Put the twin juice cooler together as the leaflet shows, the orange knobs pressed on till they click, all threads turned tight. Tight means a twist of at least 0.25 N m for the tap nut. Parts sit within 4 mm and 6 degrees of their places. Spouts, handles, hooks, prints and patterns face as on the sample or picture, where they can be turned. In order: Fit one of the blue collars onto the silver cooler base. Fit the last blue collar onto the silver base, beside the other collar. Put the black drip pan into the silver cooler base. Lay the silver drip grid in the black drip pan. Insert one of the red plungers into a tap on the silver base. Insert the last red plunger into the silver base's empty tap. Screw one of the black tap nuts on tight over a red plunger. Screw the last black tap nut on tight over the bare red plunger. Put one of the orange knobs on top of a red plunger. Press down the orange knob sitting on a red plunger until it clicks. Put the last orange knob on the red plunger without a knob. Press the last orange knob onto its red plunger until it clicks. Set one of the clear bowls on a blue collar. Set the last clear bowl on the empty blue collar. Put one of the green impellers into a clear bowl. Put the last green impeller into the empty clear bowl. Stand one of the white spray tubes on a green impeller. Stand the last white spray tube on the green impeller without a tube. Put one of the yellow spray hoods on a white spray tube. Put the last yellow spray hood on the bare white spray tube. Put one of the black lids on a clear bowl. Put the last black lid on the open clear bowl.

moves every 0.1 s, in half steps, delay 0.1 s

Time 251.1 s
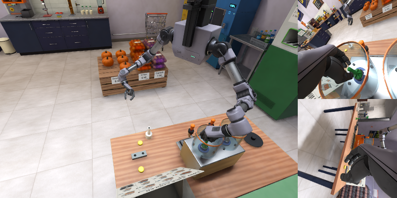C539 R463725526483564425598500479036t515521625i523572625m505572626r489540566l473538559e506658608 L598683387498600500586501449025t515473624i522433625m505433625r489459564l473462557e663643438

L500424500m500497500
L501420498
L494424500
L473430506
L457442513
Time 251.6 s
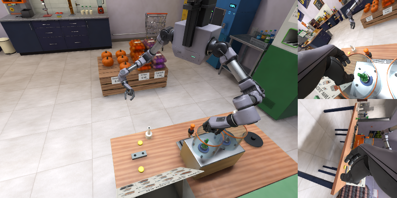C539 R463725526483564425598500479036t515521625i523572625m505572626r489540566l473538559e506658608 L597663387499600500586501449035t515478624i523428625m505428625r489460566l473462559e667633433

L456456514
L468472509
L483488504
hold
L500500500
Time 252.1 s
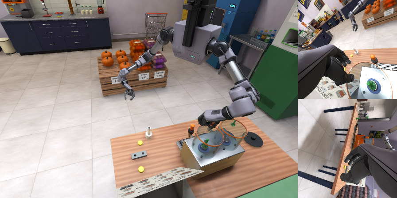C539 R463725526483564425598501478036t515521625i523572625m505572626r489540566l473538559e506658608 L589655390499600500586501449035t515478624i523428625m505428625r489460566l473462559e659636430

hold
B500499501
B501496507
B502491517
B504485528
B506480538
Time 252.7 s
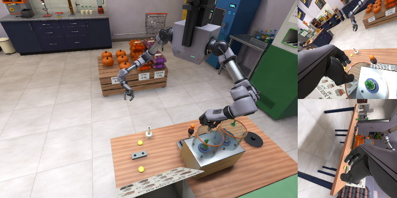C539 R462725523486564424598500482036t515521625i523572625m505572626r489540566l473538559e503658607 L592655391498600500587501452035t515478624i523428625m505428625r489460566l473462559e660636433

B507475548
B508471557
B509466565
B511463571
B512460576
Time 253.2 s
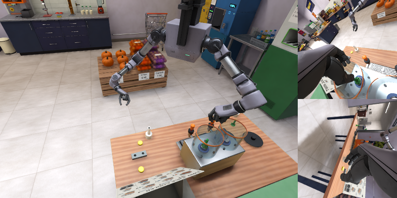C539 R454725504501564423600500501036t515521625i523572625m505572626r489540566l473538559e480658595 L608655400498600499595501470035t515478624i523428625m505428625r489460566l473462559e666635452

B513459579
B513457584
B513456584
B513456584
B513458580
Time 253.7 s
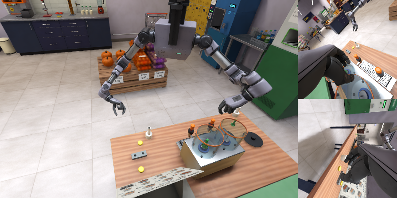C539 R450725474523564426595500530036t515521625i523572625m505572626r489540566l473538559e449658569 L627655418498600499600502499035t515478624i523428625m505428625r489460566l473462559e668635486

B512460578
B511463572
B510466567
B509470558
B507475548
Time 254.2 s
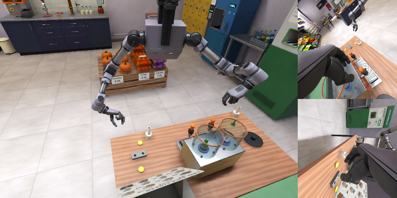C539 R454725446542564435584501554036t515521625i523572625m505572626r489540566l473538559e427658537 L639655439499600499597502525035t515478624i523428625m505428625r489460566l473462559e661635516

B506479540
B504484531
B502490520
B501495509
hold
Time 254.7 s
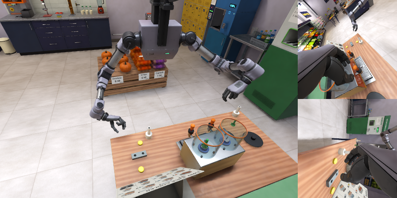C539 R458725434549564441577501564036t515521625i523572625m505572626r489540566l473538559e420658519 L643655450499600499593501536035t515478624i523428625m505428625r489460566l473462559e654635530

hold
hold
hold
L517520502500484500500
L537542503500464500500
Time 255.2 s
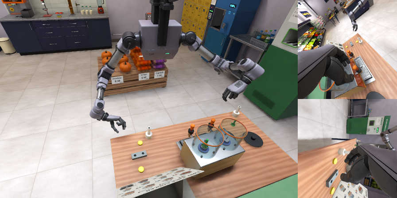C539 R458725434549564440577500564036t515521625i523572625m505572626r489540566l473538559e420658518 L643655449499600498593501537035t515478624i523428625m505428625r489460566l473462559e654636530

L554560507500450500500
L562566508500444500500
L565570511500440500500
L563570513498438499500
L564572518500438497500
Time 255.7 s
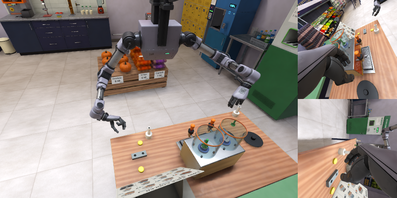C539 R458725434549564440577500564036t515521625i523572625m505572626r489540566l473538559e420658518 L658671451499600499566501575035t515478624i523428625m505428625r489460566l473462559e659629546

L563572522500438500500
L563570525500438500500
L564570527498438499500
L560568528498440499500
L558566531500440500500
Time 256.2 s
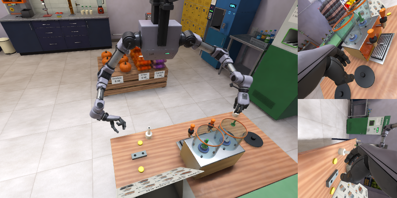C539 R458725434549564440577500564036t515521625i523572625m505572626r489540566l473538559e420658518 L674689458500600499516501599035t515478624i523428625m505428625r489460566l473462559e661624558

L558566534501438498500
L555562534500438497500
L555562537500438497500
L554560539500438500500
L552558537500438500500
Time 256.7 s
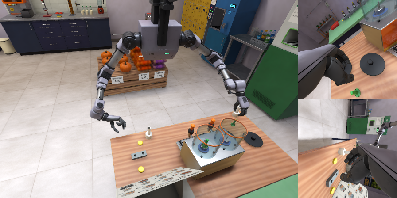C539 R458725434549564440577501564036t515521625i523572625m505572626r489540566l473538559e420658518 L689706467500600500462500593035t515478624i523428625m505428625r489460566l473462559e654635564

L548554536500438497500
L548552539501436498500
L545550536501438498500
L546552535501440498500
L541556533498444499500
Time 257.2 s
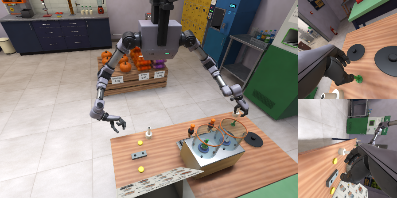C539 R458725434549564440577500564036t515521625i523572625m505572626r489540566l473538559e420658518 L701719476500600500419500559035t515478624i523428625m505428625r489460566l473462559e644648562

L526554522498464499500
L512550510501482498500
L503530503501494498500
hold
hold
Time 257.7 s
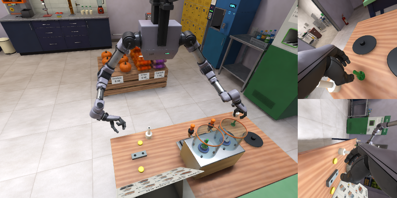C539 R458725434549564440577501564036t515521625i523572625m505572626r489540566l473538559e420658518 L706730480500600500408500540035t515478624i523428625m505428625r489460566l473462559e637656553

hold
hold
L500516497t500496500i500502500m500503500
L500532497t500495500i500504500m500505500
L498540496t500495500m500505500
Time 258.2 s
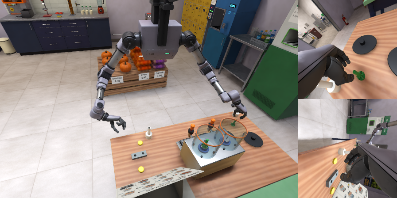C539 R458725434549564440577500564036t515521625i523572625m505572626r489540566l473538559e420658518 L706732480500600500408500540032t515476624i523429625m505430625r489460566l473462559e637657553

L498538496t500496500i500504500m500505500
L501532498t500496500i500504500m500505500
L500526500i500504500m500505500
L500516500t500497500i500504500m500505500
L500510500t500497500i500504500m500505500
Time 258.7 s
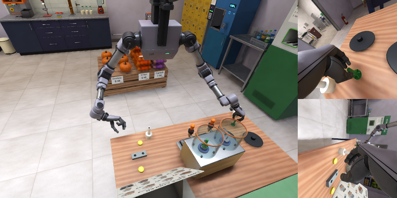C539 R458725434549564440577501564036t515521625i523572625m505572626r489540566l473538559e420658518 L706741480500600500408500540019t515470624i522435625m505438625r489460566l473462559e633660546

Lt500497500i500504500m500505500
L500502500t500496500i500504500m500505500
Lt500496500i500504500m500505500
Lt500496500i500504500m500505500
Lt500501500i500504500m500500499
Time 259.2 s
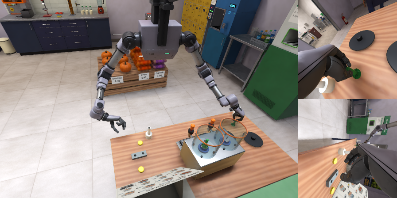C539 R458725434549564440577500564036t515521625i523572625m505572626r489540566l473538559e420658518 L706741479500600500408500540009t515466624i522441625m505444626r489460566l473462559e632661544

Li500504500
Lt500498499i500500499m500502499
Lt501487497i500503499m500507498r500500499
Lt501482495i500505498m500509497r500500497l500500497
Lt501481494i499507498m500509496
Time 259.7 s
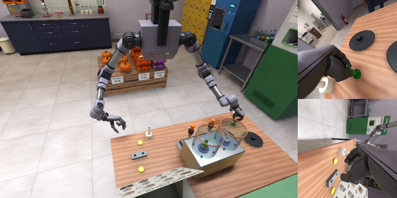C539 R458725434549564440577500564036t515521625i523572625m505572626r489540566l473538559e420658518 L706741480500600500408500540007t515466624i521443625m505445626r489460566l473462559e632661545

Li499509497m500510495r500500497
Lr500500497l500500498
Lm500511495l500500498
Lr500500497l500500498
hold
L500496500m500510495r500499497l500499498
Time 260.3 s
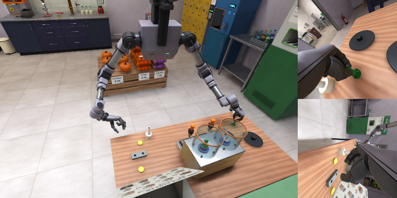C539 R458725434549564440577500564036t515521625i523572625m505572626r489540566l473538559e420658518 L706741480500600500408500540005t515465624i521444625m505446626r489460561l473462554e632661545

L498476499
L495450493
L483430477500502500500r500499498l500499498
L466420457500506500500t502481493m500511494
L450410441502508501500t502479492i499510496m500512494r500499499
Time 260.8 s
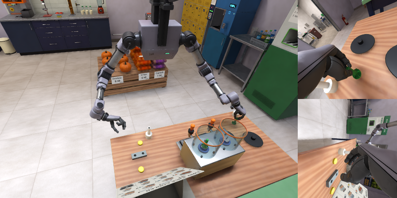C539 R458725434549564441577500564036t515521625i523572625m505572626r489540566l473538559e420658518 L704732478500600500408500540005t515465624i521444625m505446626r488459557l473461552e635659550

L443404435502508501500t502476490i499511495m500513492r500499499l500499499
L444400433500508500500t502475490m500514492
L443396432499508502500
L444398436500506503500t502476490
L446394437502506501500
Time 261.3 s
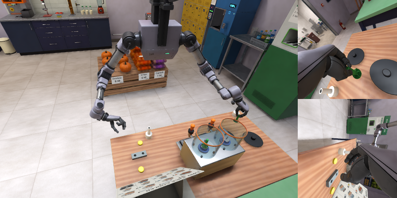C539 R458725434549564440577500564036t515521625i523572625m505572626r489540566l473538559e420658518 L690707461501600500411501546004t515464624i521444625m505446625r488457556l472460550e637657549

L446394437500506500500
L446392437500508500500
L445394439502508501500
L445394439502506501500
L442396436500506500500
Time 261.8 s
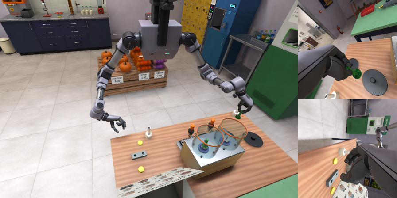C539 R458725434549564440577501564036t515521625i523572625m505572626r489540566l473538559e420658518 L676680445500600500414500551004t516464624i521443625m505446625r488457556l472460550e633659533

L439400433500506500500
L435408428500508500500
L431416421500508500500
L424434413502510501500
L421454408502510501500
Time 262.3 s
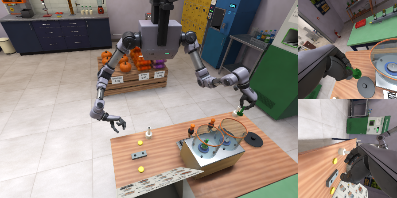C539 R458725434549564440577501564036t515521625i523572625m505572626r489540566l473538559e420658518 L660654427500600500418500557004t516464624i521443625m505446625r488457556l472460550e618656502

L419478401500512500500
L419498401498512499500
L439528426500508500500
L463552454500506500500
L484568478
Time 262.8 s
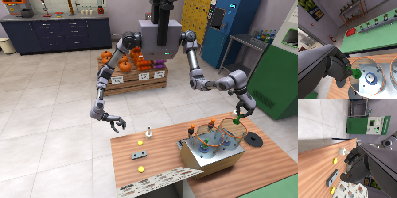C539 R458725434549564440577501564036t515521625i523572625m505572626r489540566l473538559e420658518 L640650403500600501423499564004t516464624i521443625m505446625r488457556l472460550e597647482

L495574493
L500574500
L502574501
L502566501m500515491
L500554500
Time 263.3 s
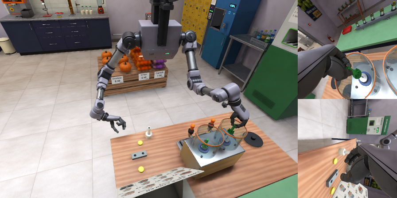C539 R458725434549564440577500564036t515521625i523572625m505572626r489540566l473538559e420658518 L638669401500600501424499565004t516464624i521443625m505446625r488457556l472460550e594652487

L500530500
L500512500
hold
hold
hold
L500502503500500497500
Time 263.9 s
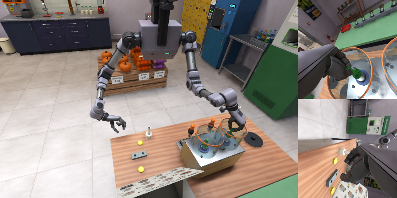C539 R458725434549564440577500564036t515521625i523572625m505572626r489540566l473538559e420658518 L638676401500600500424500565004t516464624i521443625m505446625r488457556l472460550e594654489

L500506503500500494500
L499512502
L500512500500500497500
L500512500
L500510500
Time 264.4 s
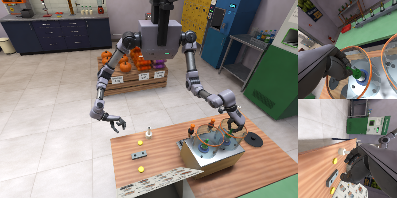C539 R458725434549564440577500564036t515521625i523572625m505572626r489540566l473538559e420658518 L638678401503600500424502565004t516464624i521443625m505446625r488457556l472460550e593655490

L500512500
L500510500
L500512500
L500510500
L500512500
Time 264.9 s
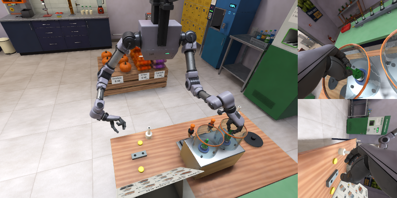C539 R458725434549564440577500564036t515521625i523572625m505572626r489540566l473538559e420658518 L638681401503600500424502565004t516464624i521443625m505446625r488457556l472460550e593656491

L500510500t501477491i499511496m500516491
L500512500
L500510500
L500512500
L500512500
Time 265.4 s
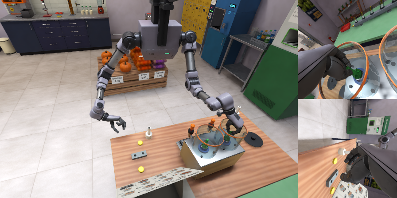C539 R458725434549564440577500564036t515521625i523572625m505572626r489540566l473538559e420658518 L638684401503600500424502565004t515464624i521444625m505446625r488457556l472460550e592657492

L502512501
L502510501
L500506500
hold
hold
Lt500488496i500505498m500508496
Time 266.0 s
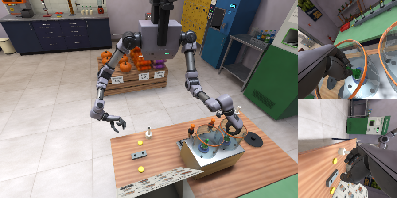C539 R458725434549564440577500564036t515521625i523572625m505572626r489540566l473538559e420658518 L638686401503600500424502565004t515464624i521444625m505446625r488457556l472460550e592657492

L499500502t500501500i500501500m500501500
Li500499500m500499500
hold
Lt500500499i500499500m500499500
Lt500501500i500499500m500499500
Lt500504500i501495500m500495500r500500501
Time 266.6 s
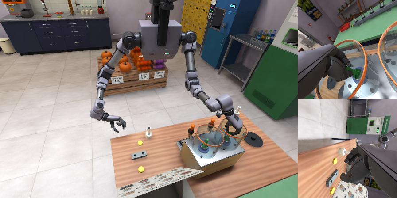C539 R458725434549564440577500564036t515521625i523572625m505572626r489540566l473538559e420658518 L638686401503600500424502565009t515467624i521442625m505444626r488457556l472460550e592657492

Lt500507500i501491500m500489499r500502505l500501504
Lt500505500r500503506
Lt500502500i500497500m500495500r500503507l500501504
L501498498m500499500r500501506l500501504
L500476500t500503500i500497500m500497500l500501504
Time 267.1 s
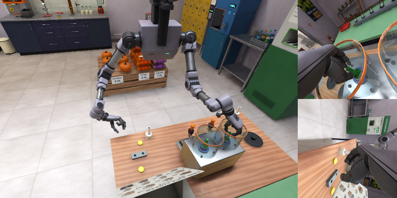C539 R458725434549564440577500564036t515521625i523572625m505572626r489540566l473538559e420658518 L638686401503600500424502565024t515472624i522434625m505434625r489461562l472461555e592657492

L500448500t500507500i501493500m500493500l500501504
L500424500t500510500i501490500m500490500l500501503
L502412501t500508500i501492500m500492500r500500501
L514414515500494500500
L530432536502486501500
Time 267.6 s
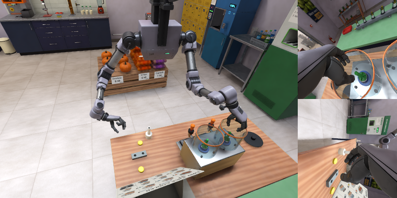C539 R458725434549564440577500564036t515521625i523572625m505572626r489540566l473538559e420658518 L638670401503600500424503565042t515482624i523424625m505424625r489460566l473462560e593654489

L553458570502478501500
L572488594502470501500
L583512609502468501500
L584526607502470501500
L581536605500472500500
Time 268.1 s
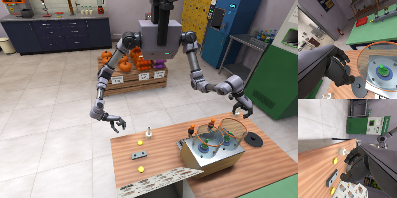C539 R458725434549564441577500564036t515521625i523572625m505572626r489540566l473538559e420658518 L654664423502600501411502546044t515483624i523423625m505423625r489460566l473462560e605657497

L581544605500474500500
L579550601500476500500
L579556598502478501500
L576560595499480502500
L576562598499482502500
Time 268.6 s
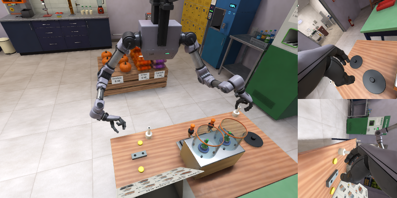C539 R458725434549564441577500564036t515521625i523572625m505572626r489540566l473538559e420658518 L675677449501600501403501525044t515483624i523423625m505423625r489460566l473462560e626661524

L575562597500482500500
L576564595500482500500
L576566595500484500500
L576562595500484500500
L578562597500484500500
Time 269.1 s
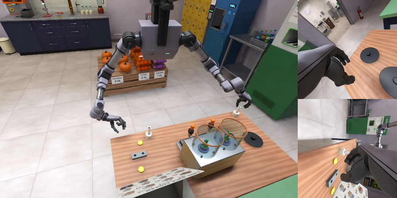C539 R458725434549564441577500564036t515521625i523572625m505572626r489540566l473538559e420658518 L695694474501600501401501510044t515483624i523423625m505423625r489460566l473462560e645649554

L576558595499484502500
L578556597499484502500
L581552599500482500500
L576550595500482500500
L570550590500484500500
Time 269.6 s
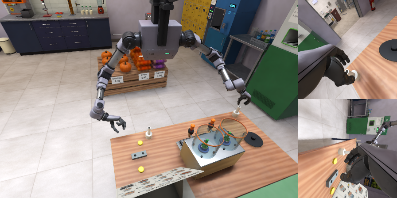C539 R458725434549564441577500564036t515521625i523572625m505572626r489540566l473538559e420658518 L716708500500600500400500494044t515483624i523423625m505423625r489460566l473462560e654633568

L548548560498490499500
L523548528
L503536505501498498500
hold
hold
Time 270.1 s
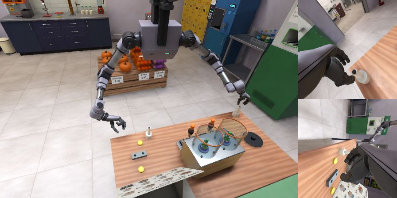C539 R458725434549564440577501564036t515521625i523572625m505572626r489540566l473538559e420658518 L724719511500600500401500488044t515483624i523423625m505423625r489460566l473462560e650639567

hold
L500516500t500498500i500501500m500501500
L501530498t500494500i500504500m500504500
L500538497i500505500m500505500
L501538498t500495500m500505500
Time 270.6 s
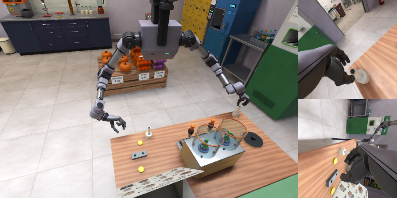C539 R458725434549564440577501564036t515521625i523572625m505572626r489540566l473538559e420658518 L724723511500600500401500488039t515479624i523426625m505426625r489460566l473462560e648643565

L500532500t500496500i500504500m500505500
L500524500t500496500i500504500m500505500
L500516500t500496500i500504500m500505500
L498510499t500496500i500504500m500505500
L500504500t500496500i500504500m500505500
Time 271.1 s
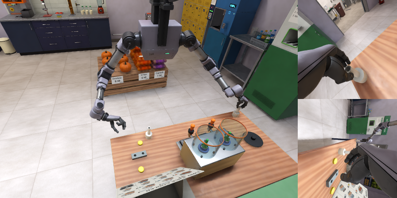C539 R458725434549564440577501564036t515521625i523572625m505572626r489540566l473538559e420658518 L724730510500600500401500488026t515473624i522432625m505433625r489460566l473462560e644649560

L500502500t500496500i500504500m500505500
Lt500496500i500504500m500505500
L500502500t500501500i500504500m500499500
Lt500498500i500501500m500501500
Lt501488497i500504499m500505498r500500499l500500499
